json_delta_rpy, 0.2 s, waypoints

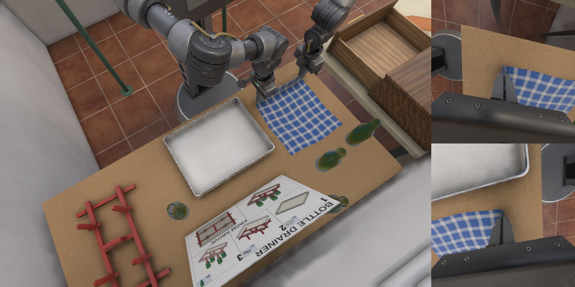R 453 -9 846, 3 0 -100, -100 7 -3, 3. L 469 201 846, 3 -1 -100, 100 -8 3, 2. Base. Camera 786 -405 1678, -31 15 -94, 57 82 -5

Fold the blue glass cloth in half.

{"right": {"position": {"x": 33.1, "y": -3.1, "z": 37.8}, "rotation": {"roll": -0.2, "pitch": -2.7, "yaw": 0.0}, "grip": 0.03}, "left": {"position": {"x": 32.8, "y": -2.1, "z": 38.8}, "rotation": {"roll": -0.2, "pitch": -2.7, "yaw": 0.0}, "grip": 0.01}, "base": {"forward": -0.1, "left": 0.0, "turn_left": 0.0}}
